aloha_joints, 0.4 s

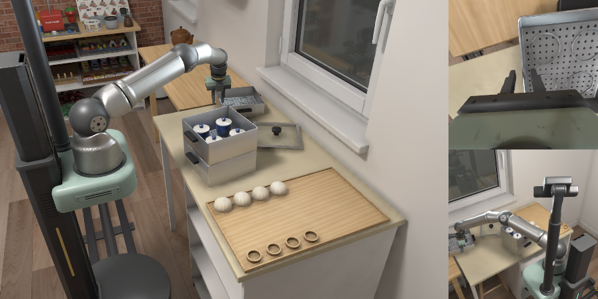R joints -21 73 39 51 -36 59 -29, 611 448 53, 2 15 -99, 98 -18 0, 32. Torso joints 493. Base. Camera 52 -1066 837, 30 78 -55, 93 -37 -1
[-0.367, 1.274, 0.680, 0.882, -0.626, 1.037, -0.509, 0.29, 0.493, 0.000, 0.000, 0.000]

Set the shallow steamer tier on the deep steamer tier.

[-0.372, 1.300, 0.670, 0.875, -0.629, 1.014, -0.511, 0.29, 0.493, 0.000, 0.000, 0.000]
